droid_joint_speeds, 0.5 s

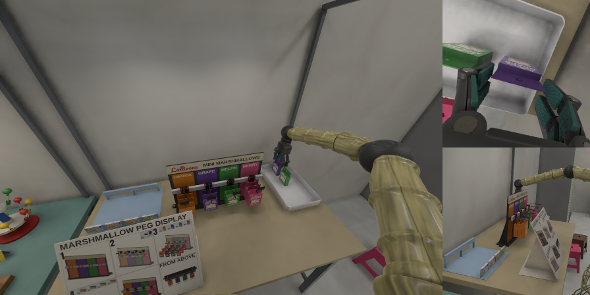R joints 98 37 58 57 -69 -71 -87, 956 -420 106, 0 0 -100, 98 22 0, 79. Torso joints 672. Base. Camera 140 -1 760, 84 0 -55, 0 -100 0

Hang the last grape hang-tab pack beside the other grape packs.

[0.00, 0.00, 0.00, 0.00, 0.00, 0.00, -0.02, 0.40, 0.000, 0.000, 0.000, 0.000]
